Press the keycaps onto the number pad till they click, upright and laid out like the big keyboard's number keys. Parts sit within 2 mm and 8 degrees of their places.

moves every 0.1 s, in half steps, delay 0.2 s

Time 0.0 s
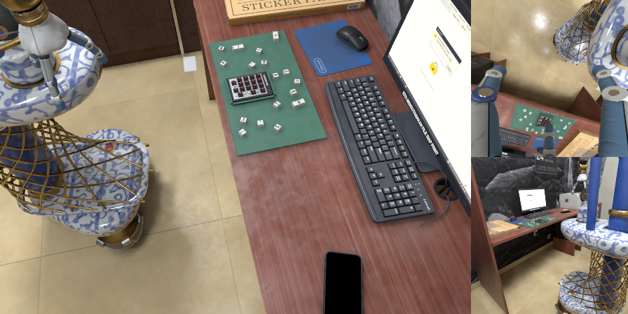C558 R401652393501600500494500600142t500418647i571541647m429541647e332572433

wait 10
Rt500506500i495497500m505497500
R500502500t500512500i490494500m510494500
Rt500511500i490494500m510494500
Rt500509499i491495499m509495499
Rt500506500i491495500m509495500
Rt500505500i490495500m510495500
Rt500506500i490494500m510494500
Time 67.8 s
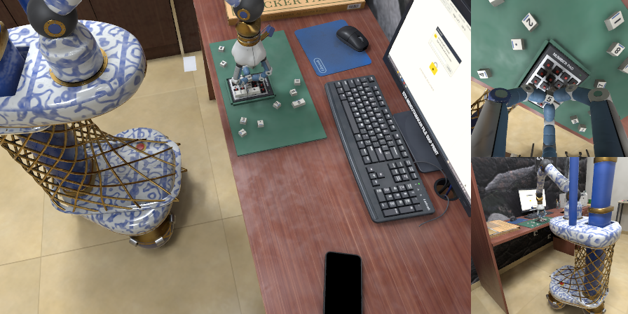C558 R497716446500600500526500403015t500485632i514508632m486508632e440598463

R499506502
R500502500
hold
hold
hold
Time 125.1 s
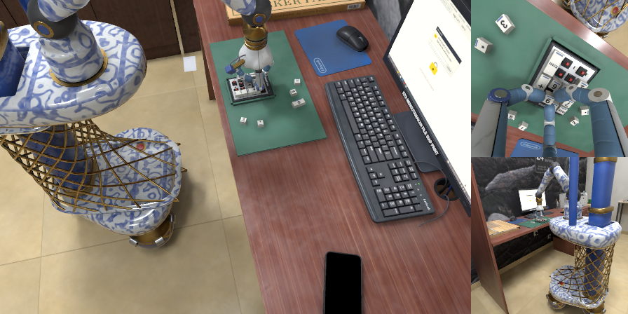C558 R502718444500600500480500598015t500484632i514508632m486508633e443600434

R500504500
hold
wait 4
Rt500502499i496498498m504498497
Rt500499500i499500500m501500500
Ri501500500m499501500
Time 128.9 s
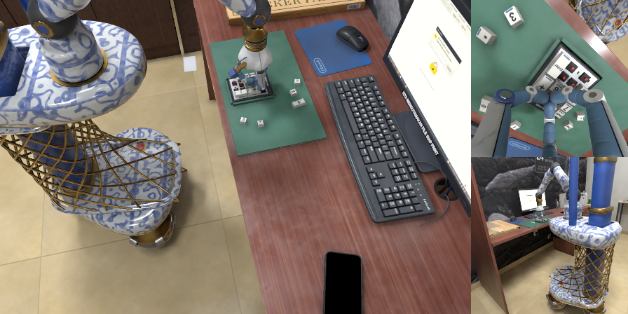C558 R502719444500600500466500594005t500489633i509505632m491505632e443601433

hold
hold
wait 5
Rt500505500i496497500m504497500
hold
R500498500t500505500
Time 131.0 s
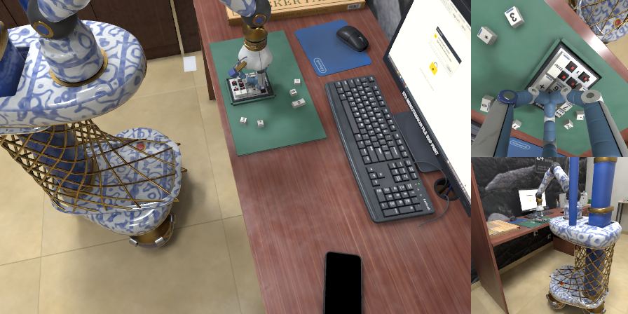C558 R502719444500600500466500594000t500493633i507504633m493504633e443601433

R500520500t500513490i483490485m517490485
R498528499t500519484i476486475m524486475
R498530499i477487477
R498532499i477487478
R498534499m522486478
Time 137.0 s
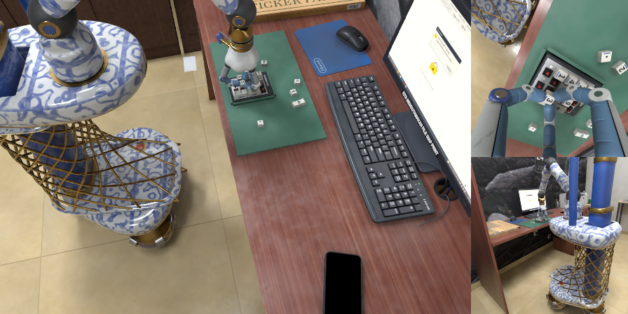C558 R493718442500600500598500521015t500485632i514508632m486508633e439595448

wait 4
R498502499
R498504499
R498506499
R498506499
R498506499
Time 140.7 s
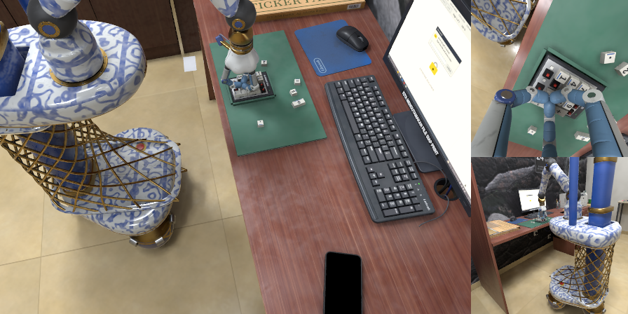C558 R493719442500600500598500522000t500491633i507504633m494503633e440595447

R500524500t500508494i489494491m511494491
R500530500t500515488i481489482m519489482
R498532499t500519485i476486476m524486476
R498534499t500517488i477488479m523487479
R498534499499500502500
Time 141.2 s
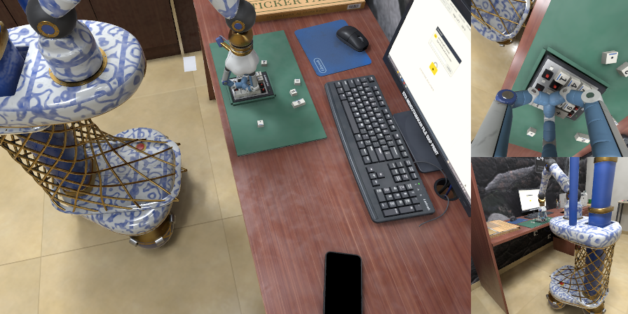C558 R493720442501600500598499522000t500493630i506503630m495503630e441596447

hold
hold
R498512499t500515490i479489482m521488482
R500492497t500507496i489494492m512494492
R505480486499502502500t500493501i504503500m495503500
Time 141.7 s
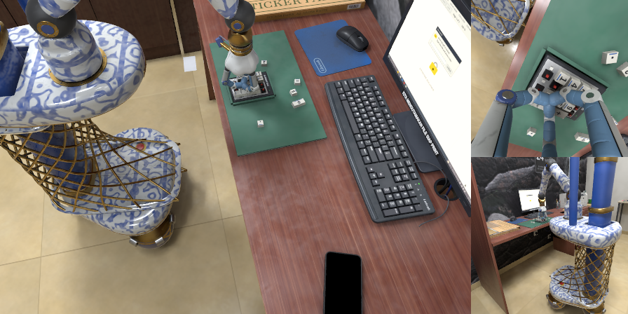C558 R493720442501600500598499522000t500494631i506503631m495503631e440596447

R513474468500504500500t500487501i511507501m489507501
R527484438500508500500t500489501
R540496411500510500500
R544506399500510500500i503502501
R542512402500510500500
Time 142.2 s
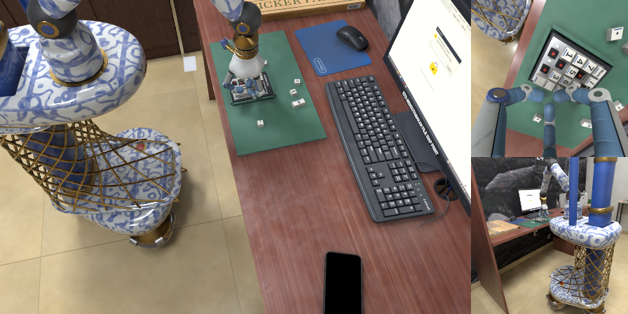C558 R498716429500600500599500516020t500482632i515509632m485509632e441597442

R532516425500508500500
R520516455498506499500
R510510480
hold
hold
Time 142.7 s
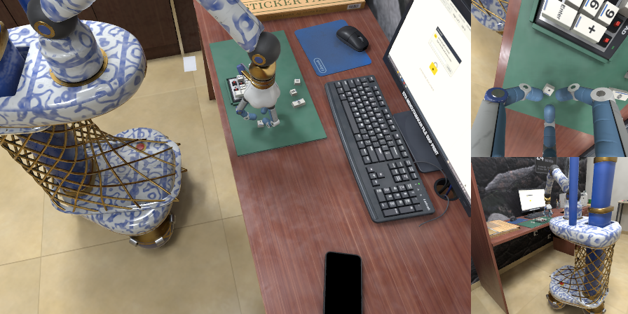C558 R506720412499600500599501510022t500481632i516510632m484510632e447605433

hold
hold
R499510502
R499518502
R499522502
R499522502
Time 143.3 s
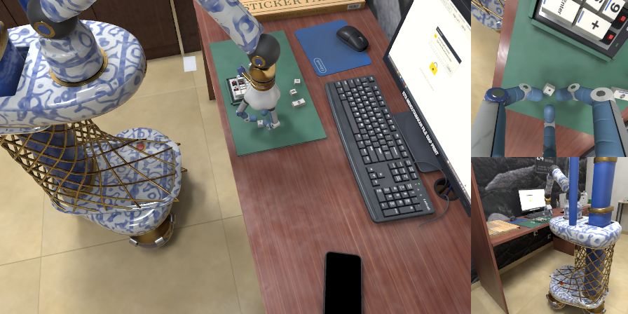C558 R506722412500600499599500510022t500481632i516510633m484510632e448606433

R500518500
R500514500
hold
hold
Rt500503500i498499500m502499500
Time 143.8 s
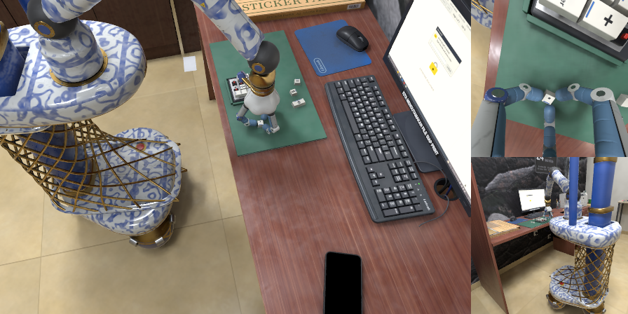C558 R505726412500600499599500510022t500481632i516510633m484510632e449608432

Rt500506500i496497500m504498500
hold
Rt500502500i498499500m501499500
Rt500500499i497499498m502498498
Rt500502497i494497495m505497496
Rt500504496i493496494m507496495
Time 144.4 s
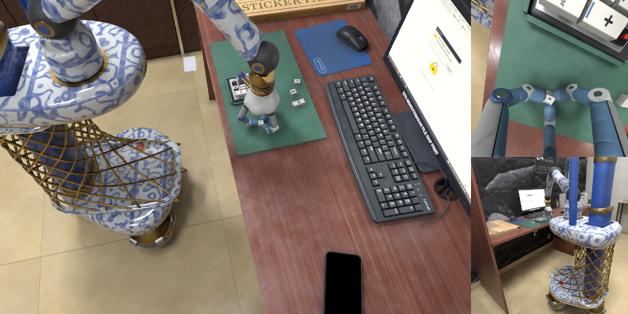C558 R505726412500600499599500510016t500485633i514508633m486509633e449608432

Ri493496495
Rt500504498
hold
hold
R500492500
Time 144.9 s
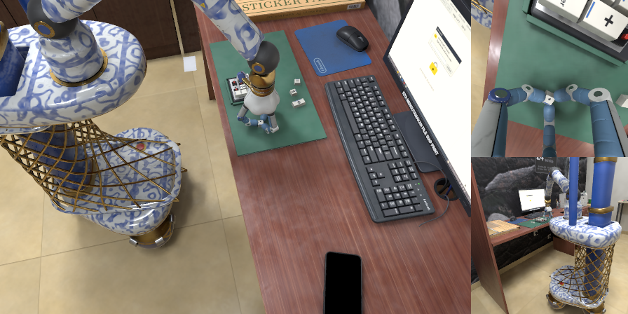C558 R505726412500600499599500510016t500485632i514508632m486508632e449608432

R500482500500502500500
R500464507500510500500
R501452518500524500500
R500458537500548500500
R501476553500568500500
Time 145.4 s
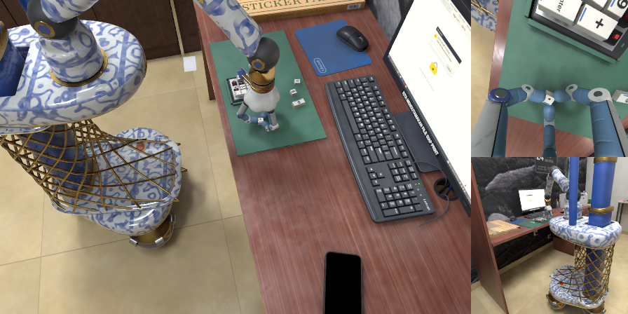C558 R506720413500600499600500505016t500485632i514508632m486508632e447604435

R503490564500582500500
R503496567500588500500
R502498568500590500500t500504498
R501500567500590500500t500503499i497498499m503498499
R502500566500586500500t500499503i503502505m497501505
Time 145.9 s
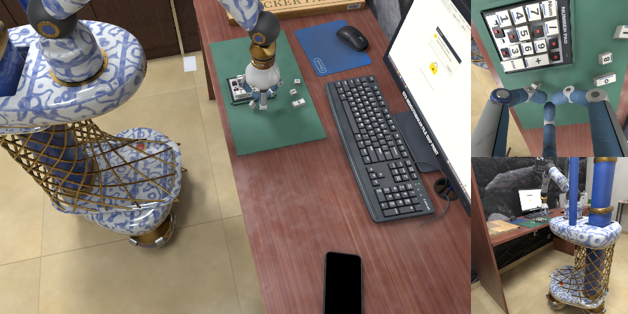C558 R506716429500600500580500440004t500488630i508505628m491505628e446602450

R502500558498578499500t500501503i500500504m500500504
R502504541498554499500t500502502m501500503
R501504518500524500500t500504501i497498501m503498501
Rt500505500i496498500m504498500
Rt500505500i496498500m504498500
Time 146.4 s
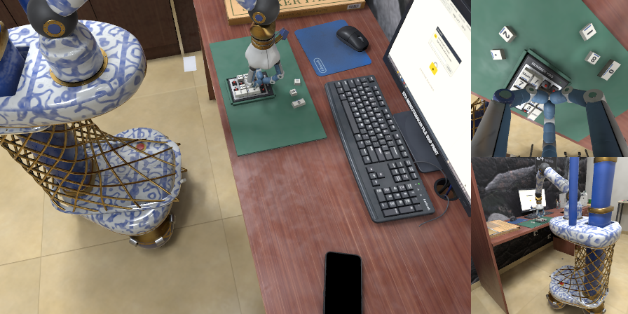C558 R507716443500600500528500404002t500491632i508504632m492505632e445604461

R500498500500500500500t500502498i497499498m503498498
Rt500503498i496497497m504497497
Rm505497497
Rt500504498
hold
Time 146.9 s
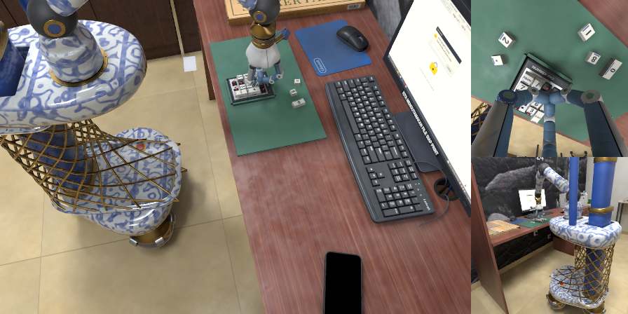C558 R507716443500600500527500404000t500492633i507504633m493504633e445604461

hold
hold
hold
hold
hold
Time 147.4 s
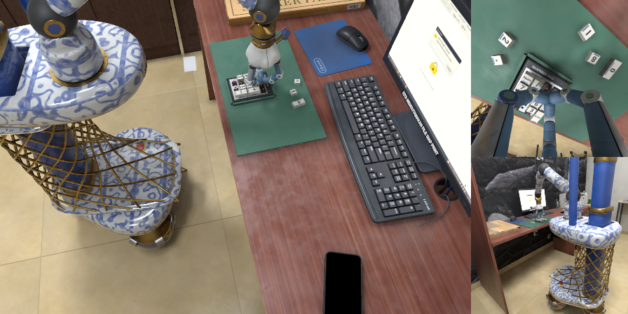C558 R507716443500600500527500404000t500493634i506504633m493504634e445604461

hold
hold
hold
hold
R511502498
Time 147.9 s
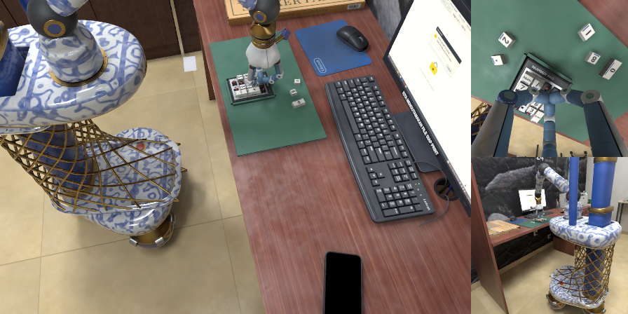C558 R507716443500600500527500404000t500493634i506504633m493504634e445604461

R525504496500496500500t500500498i499499498m502499497
R550508492500492500500t500494499i505503499m496503498
R571512490500490500500t500489499i509505499m491505499
R581516487500490500500t500490500i509505500m491505500
R579514486501490498500
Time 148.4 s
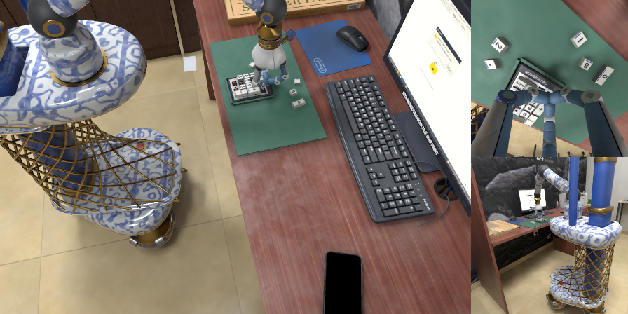C558 R515717442499600500530500405004t500490633i508505632m492505632e451612459

R561510490501492498500
R539506494
R517502497
hold
hold
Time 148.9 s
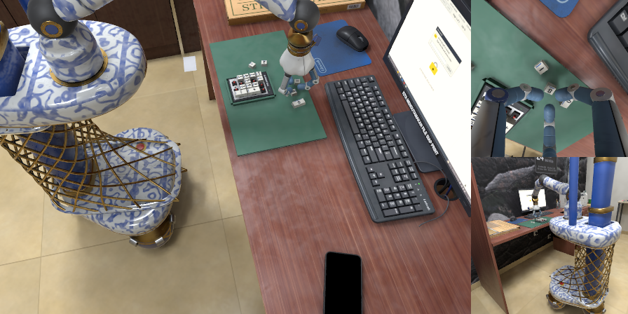C558 R530720439499600500536500407021t500481633i516509632m484509633e458625454

hold
hold
R499508502498498499500
R497516500
R497520500
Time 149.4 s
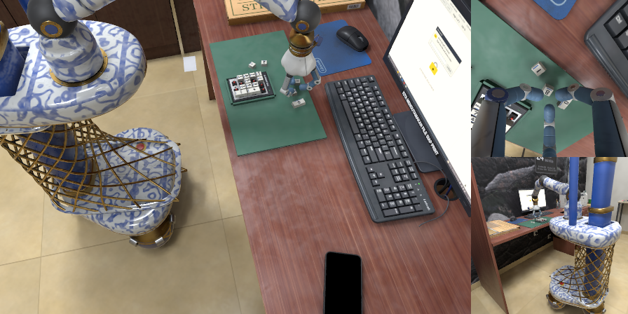C558 R530721439500600500537500407021t500481633i516509632m484509633e458624455

R499522502
R499518502
R500512500
hold
hold
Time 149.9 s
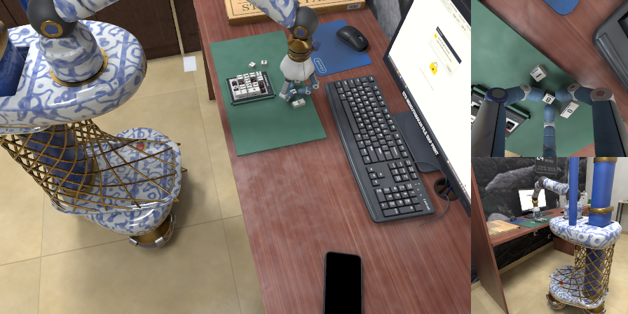C558 R530726440500600499537499407021t500481633i516509632m484509633e459627455

Rt500504500i498499500m502499500
Rt500506500i496498500m504498500
hold
Rt500500499i498499500m502499500
Rt500501499i497498498m503498498
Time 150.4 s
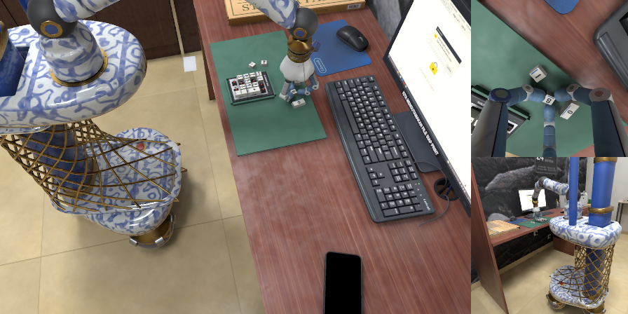C558 R530726440500600499537499407016t500485633i514508633m486508633e459627455

Rt500503497i495497496m506497496
Rt500505496i493496494m507496494
Rt500505497i493496495m507496495
hold
hold
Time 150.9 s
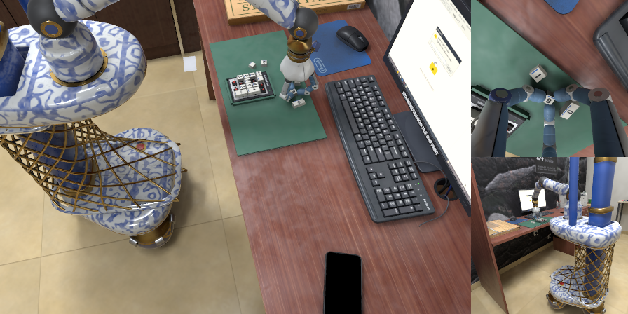C558 R530726440500600499537499407015t500485632i514508632m486508633e459627455

R500492500
R499482502500496500500
R496464502501488498500
R490452503500474500500
R482456504502450501500
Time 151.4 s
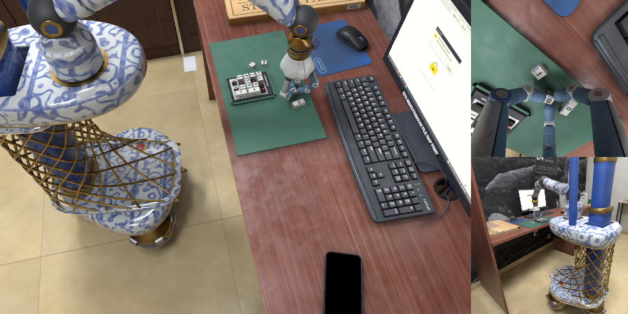C558 R530722440501600500541500409015t500485632i514508632m486508633e458624455

R475472507502428501500
R471486509500414500500
R469496509499406502500
R467500508500404503500
R469500509502404501500
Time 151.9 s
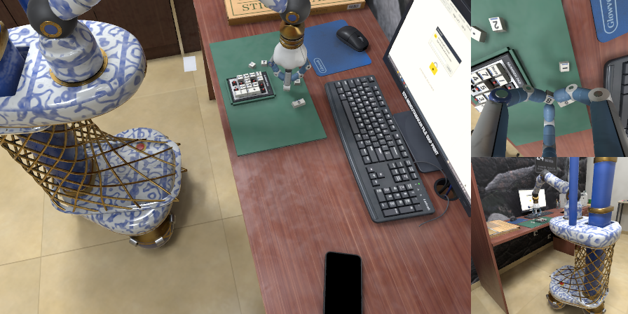C558 R523715442501600500588499453015t500485632i514508632m486508633e453613452

R469500509502406501500
R467500511499406502500
R467500511499404502500
R466498510502404501500
R467498508502406501500
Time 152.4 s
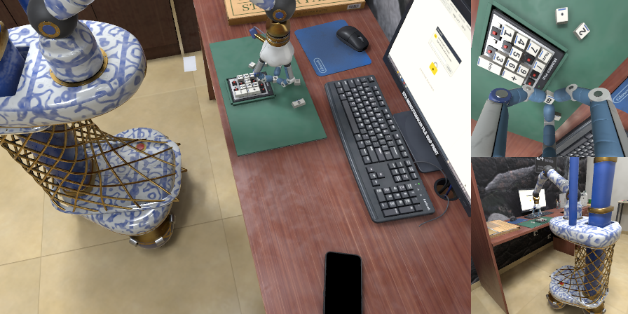C558 R514715445500600500592500540015t500485632i514508632m486508633e448605447

R469500509502406501500
R469500509502404501500
R469498509500404500500
R469500509499410502500e488486486
R473500510499418502500e489490487
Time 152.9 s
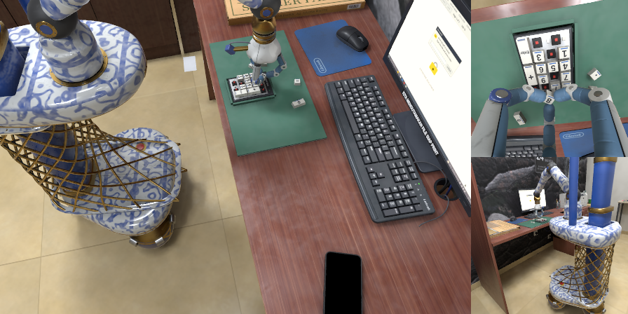C558 R506715447500600500527499596015t500485632i514508632m486508633e444600440

R481504506502440501500t500504498m508497495e494494488
R488508503502462501500e499500492
R493510503500482500500e504504495
R497510500
hold
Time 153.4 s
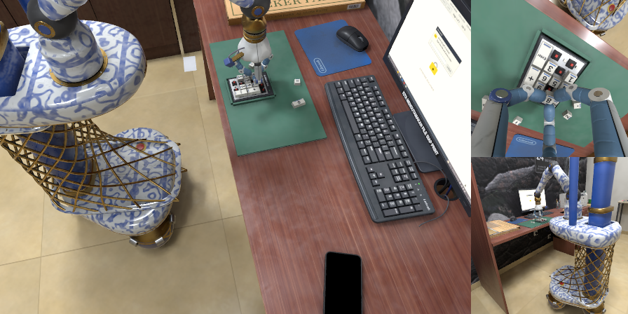C558 R501717449500600500478500598015t500485632i514508632m486508632e442599438

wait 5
R500500500
hold
hold
R501502498i492497496
R501506498
R501508498
R501506498
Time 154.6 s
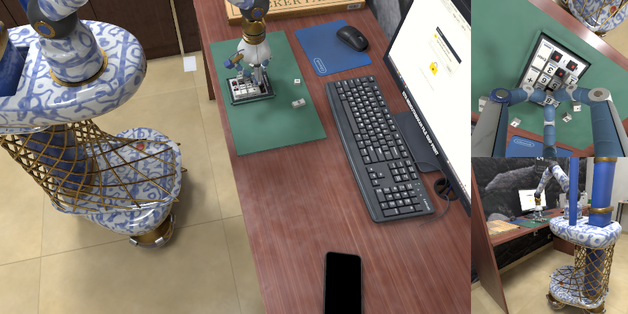C558 R501718449500600500478500598015t500485632i514508632m486508633e443599438

R500504500
R500504500
hold
hold
hold
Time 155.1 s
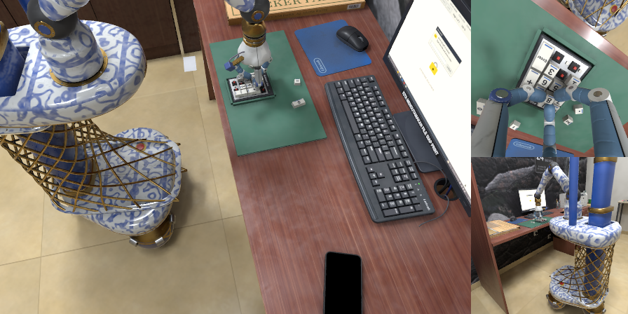C558 R501719448500600500479500598015t500485632i514508633m486508633e444600438

hold
hold
R498498499
hold
hold
Ri492497494
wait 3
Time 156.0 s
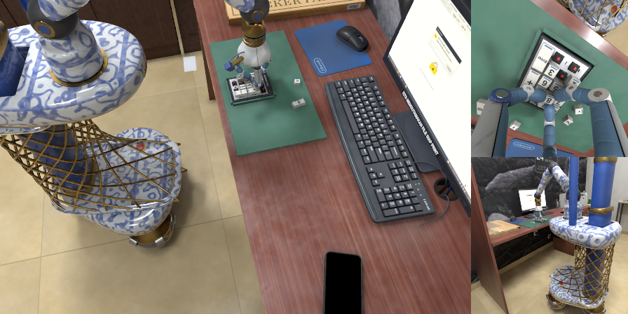C558 R501719448500600500479500598015t500485632i514508632m486508633e444600437

Rt500502499i496498497m504498497
Rt500499500i500500501m501500500
Ri501500500m499501500
Rt500498500i502501500m498501500
Rt500497500i502502500m497502500
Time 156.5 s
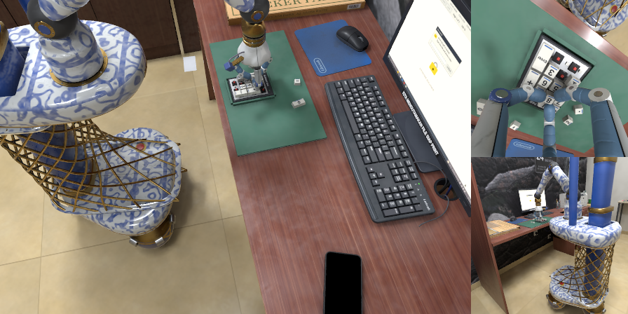C558 R501719448500600500479500598016t500485632i514508633m486508633e444600437

Ri502502500
Rt500497500i501501500m499501500
hold
Rt500499500
hold
hold
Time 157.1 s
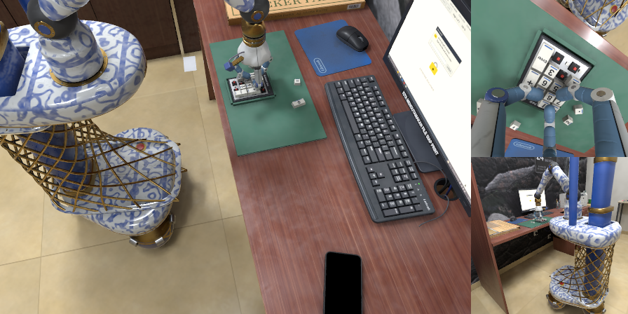C558 R501719448500600500479500598023t500480632i516510633m483510633e444600437

hold
R500496500t500505500i496497500m504497500
R500494500
Rt500505500i496497500m504497500
Rt500504500i495497500m505497500
R499500502t500504500i495498500m505498500
Rt500504500i495498500m505498500
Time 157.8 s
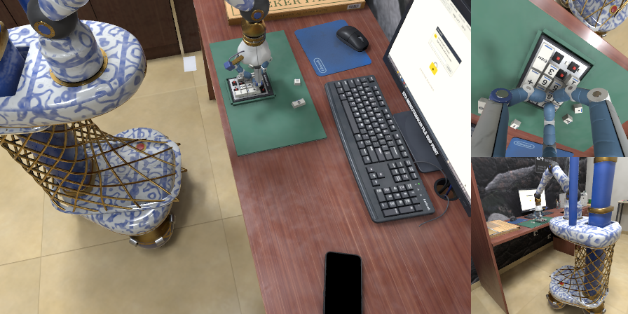C558 R501719448500600500479500598011t500486632i512507633m488507633e443600437

R500502500t500504500i495497500m505497500
R500508500t500504500i495497500m505497500
R500512500t500505500m505497499
R500516500t500505500
R498524499t500507495i490495492m510495492
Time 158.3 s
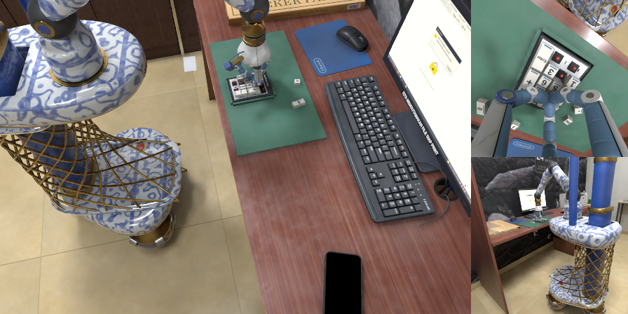C558 R501719449500600500478500598000t500492633i507503633m493504633e444600438

R498530499t500513489i481489483m519489483
R498534499t500518484i475486474m524486474
R497534500t500517487i477487478m523487478
R498534499
Ri477487479
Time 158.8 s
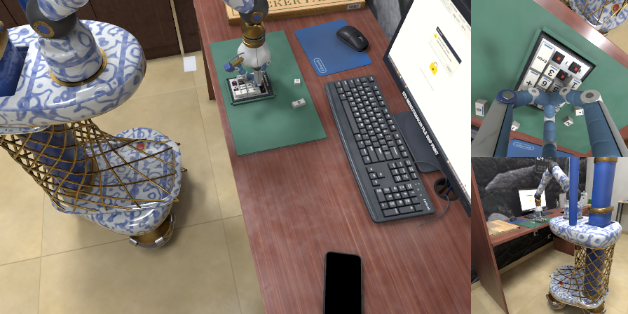C558 R501720449501600500478500598000t500494630i506503630m494503630e444601438

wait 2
R498512499t500515490i479488482m521488482
R498492499499502504500t500507495i488494491m512493491
R506480495500512503500t500493501i504503500m496502500
R518474489500524500500t500486502i512507501m488507501
R535484476500546500500
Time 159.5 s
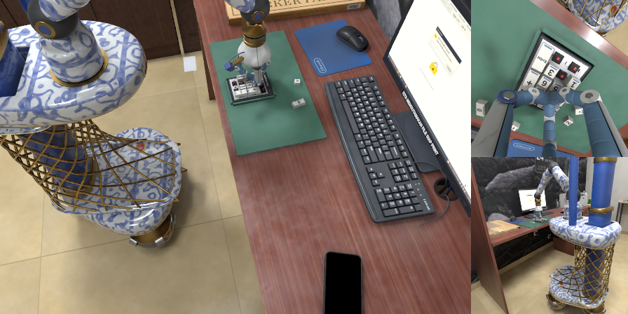C558 R502718448500600500482500598000t500492631i506503631m494503631e443600437

R551496468500566500500t500492501
R560500462500578500500
R562500459498582499500
R563500457498584499500
R565502458498584499500
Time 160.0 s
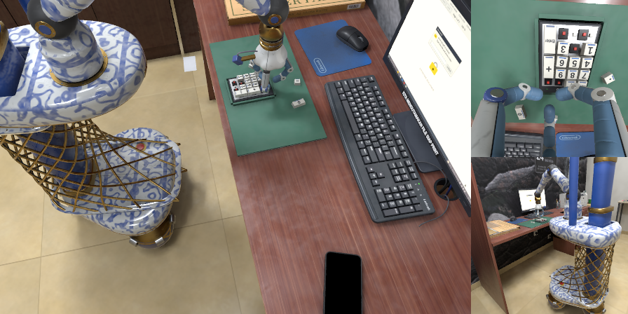C558 R515716439499600500541500591024t500480633i517509632m483510633e449607438

R561508460498582499500
R554514463500574497500
R540516472500554497500
R526516482498534499500
R513510492
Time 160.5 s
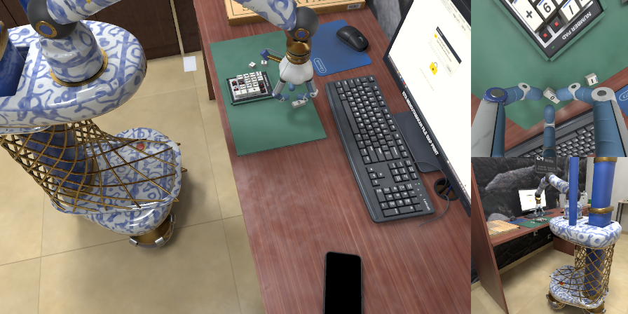C558 R530718429500600501589500545024t500480633i517510632m483510633e457621438

R504504498501504498500
hold
hold
hold
R498508503
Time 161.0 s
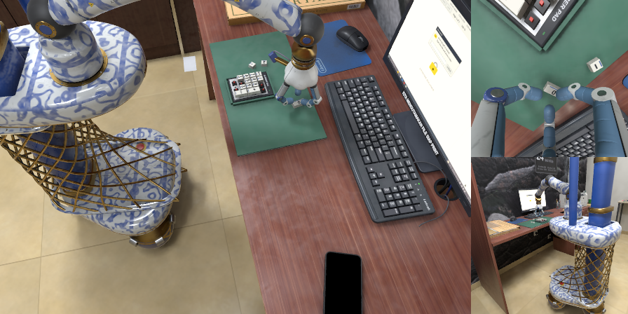C558 R531720428500600501592500538024t500480633i517510632m483510633e458623438

R498516503497500500500
R498522503
R498524503500500500500
R499520502
R500512500
R500506500
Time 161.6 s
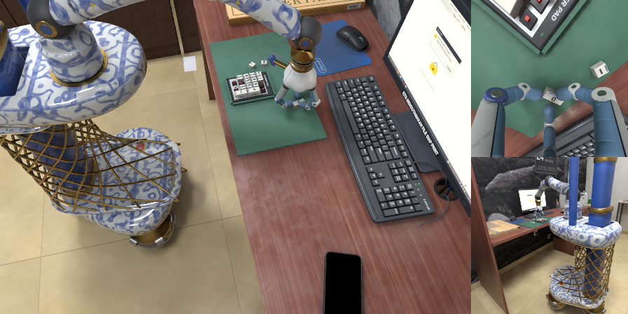C558 R531725429500600500592500538024t500480633i517510632m483510633e459626438

hold
hold
Rt500506500i496498500m504498500
hold
Ri496498500m504498500
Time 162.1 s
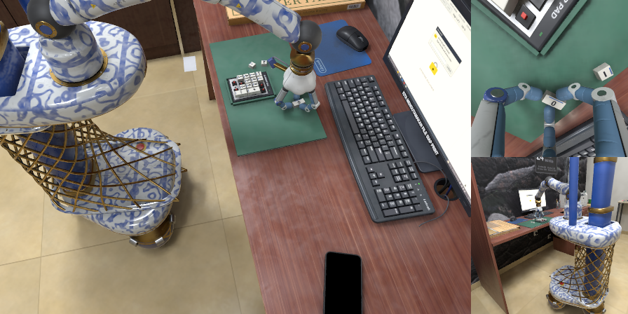C558 R531726429500600500592500538022t500481633i517509632m483510633e459626438

Rt500500499i499500499m501500499
Rt500501498i496498497m504498497
Rt500504497i493497496m507496496
Rt500505497i492496495m508496495
hold
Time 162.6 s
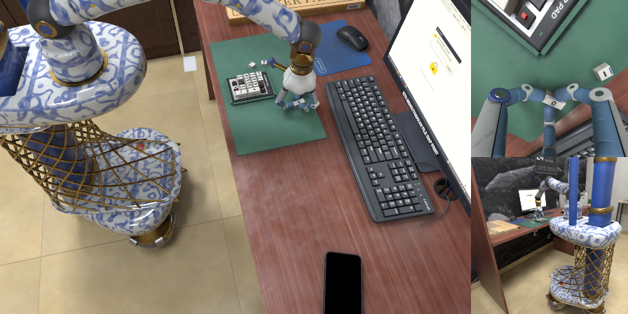C558 R531726429500600500592500538018t500484632i515508632m485508633e459626438

hold
hold
R500492500t500504498
R497482500500498500500
R488464503500490500500t500502499
R476452510500478500500i491498495m509498495
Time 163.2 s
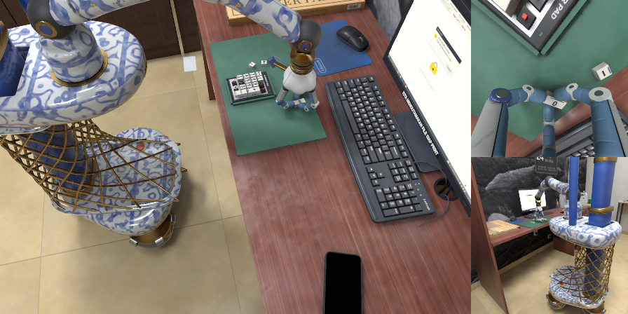C558 R531724429500600500592500539015t500486631i515507632m485507632e459625438

R450458518500454500500
R428474527500434500500i491499495
R413486531500422503500
R408494535500416503500
R407500536502414501500
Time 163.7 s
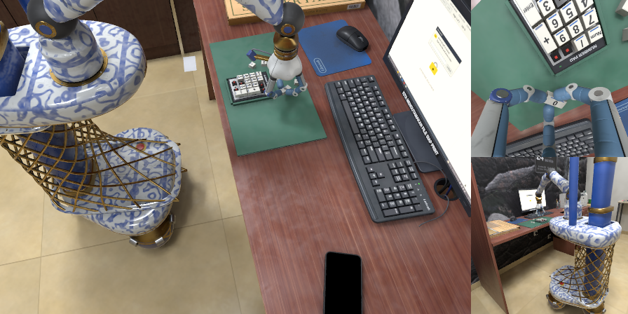C558 R516716435501600500565500576015t500487631i515507632m485507632e449607438

R407500536500416503500
R410500531500420503500m510498494
R419500530500426503500
R440502521500444503500i490499495
R463508513502466501500t500500501
